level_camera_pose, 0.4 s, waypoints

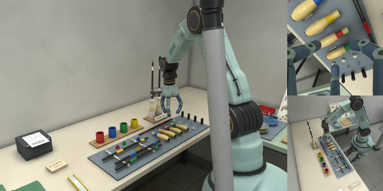R 144 494 1159, 7 99 -7, 30 5 95, 57, tips 0 -37 146, 32 18 147, -32 18 147. Base. Camera 603, 0 33 94, 100 -1 0
R536623540507599493530505595057t500500500i500500500m500500500 B500500500

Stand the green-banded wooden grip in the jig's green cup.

R547639552507600494571500571058t500499501i501500500m499501500
